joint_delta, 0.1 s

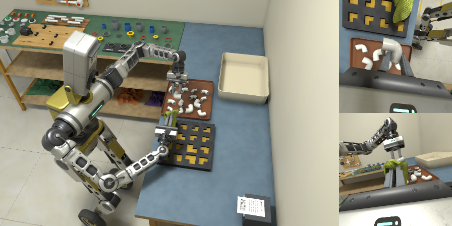R joints 52 4 -71 74 -25 43 -99, 382 222 159, -25 95 20, 97 26 0, 6. L joints 120 96 -107 110 -70 92 -61, 337 397 154, 9 -35 -93, -98 -21 -2, 26. Torso joints 360. Base. Camera 855 -704 1292, -31 61 -73, 90 44 -2

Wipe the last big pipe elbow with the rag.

R500500500500500500500499 L492476513531592423538474 B500500500
